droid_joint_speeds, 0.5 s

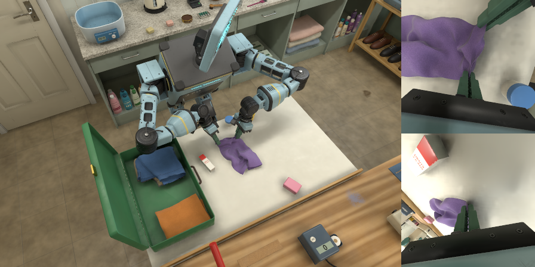R joints 121 29 -100 140 -134 82 21, 404 -42 30, 50 25 -83, -85 0 -52, 4. L joints 120 39 -93 127 -98 72 -1, 411 74 27, 7 -28 -96, -100 -2 -7, 3. Torso joints 321. Base. Camera 1115 -432 1240, -54 22 -81, 42 91 -3

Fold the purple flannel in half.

[0.03, -0.01, -0.03, 0.00, 0.01, -0.01, 0.02, 0.94, 0.04, 0.00, -0.04, 0.00, 0.03, -0.03, 0.00, 1.00, -0.003, 0.000, 0.000, 0.000]
